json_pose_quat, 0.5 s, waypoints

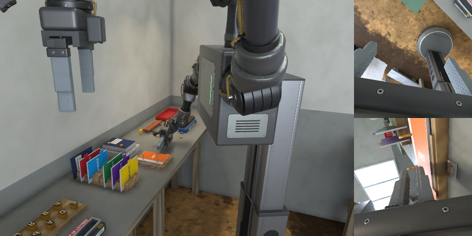R 288 -469 61, 39 89 -25, -7 -24 -97, 13. L 426 443 574, 0 0 -100, 0 -100 0, 110. Base. Camera 307 857 668, -8 -95 -31, -100 8 2
{"right": {"position": [0.288, -0.469, 0.061], "rotation": [0.598, -0.776, 0.148, -0.135], "gripper": 0.013}, "left": {"position": [0.426, 0.443, 0.574], "rotation": [0.000, -1.000, 0.000, 0.000], "gripper": 0.110}, "base": [0.000, 0.000, 0.000]}

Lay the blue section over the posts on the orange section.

{"right": {"position": [0.304, -0.460, 0.125], "rotation": [0.507, -0.855, 0.000, -0.115], "gripper": 0.016}, "left": {"position": [0.426, 0.444, 0.573]}}
